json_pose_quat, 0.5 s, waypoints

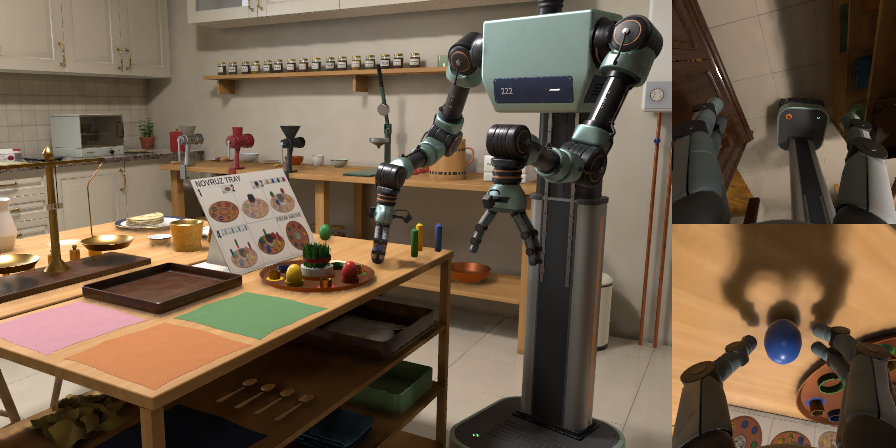R 288 -394 796, 10 -11 -99, 73 68 0, 61, tips 0 -40 146, 12 39 146, -12 39 147. L 511 175 923, 0 0 -100, 0 -100 0, 126, tips 0 75 145, 12 -74 147, -12 -74 147. Base. Camera 1692 907 1226, -68 -72 -18, -73 69 0
{"right": {"position": [0.288, -0.394, 0.796], "rotation": [0.067, 0.399, 0.914, -0.031], "gripper": 0.061, "thumb": [0.000, -0.040, 0.146], "index": [0.012, 0.039, 0.146], "middle": [-0.012, 0.039, 0.147]}, "left": {"position": [0.511, 0.175, 0.923], "rotation": [0.000, -1.000, 0.000, 0.001], "gripper": 0.126, "thumb": [0.000, 0.075, 0.145], "index": [0.012, -0.074, 0.147], "middle": [-0.012, -0.074, 0.147]}, "base": [0.000, 0.000, 0.000]}

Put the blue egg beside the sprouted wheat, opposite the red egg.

{"right": {"position": [0.288, -0.395, 0.795], "gripper": 0.030, "thumb": [0.000, -0.022, 0.146], "index": [0.012, 0.023, 0.147], "middle": [-0.012, 0.023, 0.147]}}
